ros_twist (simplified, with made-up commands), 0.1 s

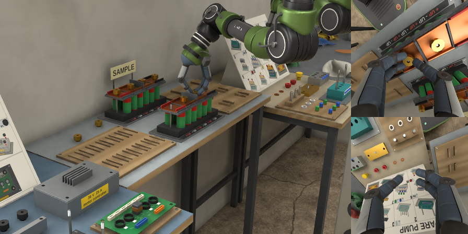R 328 -438 1058, 0 1 -100, 35 94 1, 26, tips 0 -22 145, 12 21 146, -12 21 147. L 431 70 957, -1 0 -100, 68 74 0, 11, tips 0 14 143, 12 -14 145, -12 -14 145. Base. Camera -234 1439 1463, 44 -82 -37, -88 -48 2

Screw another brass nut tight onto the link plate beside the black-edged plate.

right_twist: {linear: {x: 0.000, y: 0.000, z: 0.000}, angular: {x: 0.00, y: 0.00, z: 0.00}}
right_gripper: {position: 0.026}
right_thumb: {thumb_x: 0.000, thumb_y: 0.000, thumb_z: 0.000}
right_index: {index_x: 0.000, index_y: 0.000, index_z: 0.000}
right_middle: {middle_x: 0.000, middle_y: 0.000, middle_z: 0.000}
left_twist: {linear: {x: 0.001, y: -0.001, z: 0.004}, angular: {x: 0.00, y: 0.01, z: -0.41}}
left_gripper: {position: 0.000}
left_thumb: {thumb_x: 0.000, thumb_y: 0.000, thumb_z: 0.000}
left_index: {index_x: 0.000, index_y: 0.000, index_z: 0.000}
left_middle: {middle_x: 0.000, middle_y: 0.000, middle_z: 0.000}
cmd_vel: {linear: {x: 0.000, y: 0.000}, angular: {z: 0.00}}
